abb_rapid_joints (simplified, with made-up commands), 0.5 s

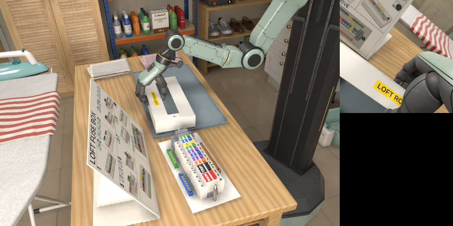R joints 26 25 91 2 -83 -3, 660 -250 70, -8 3 -100, 92 -38 -8, 51, tips 20 20 149, 27 91 150, 5 91 150, -17 90 145. Torso joints 685. Base. Camera 1196 627 735, -46 -66 -59, -80 60 -5
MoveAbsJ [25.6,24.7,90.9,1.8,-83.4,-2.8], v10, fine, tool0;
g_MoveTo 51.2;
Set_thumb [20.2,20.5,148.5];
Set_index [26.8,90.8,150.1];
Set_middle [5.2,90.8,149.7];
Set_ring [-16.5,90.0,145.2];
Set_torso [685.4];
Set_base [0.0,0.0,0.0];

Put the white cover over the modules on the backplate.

MoveAbsJ [23.3,31.8,99.2,0.2,-99.1,-0.8], v300, fine, tool0;
g_MoveTo 36.0;
Set_thumb [20.7,43.8,143.6];
Set_index [26.8,76.9,147.9];
Set_middle [5.4,83.3,147.9];
Set_ring [-16.4,87.3,145.0];
Set_base [0.0,0.1,0.0];
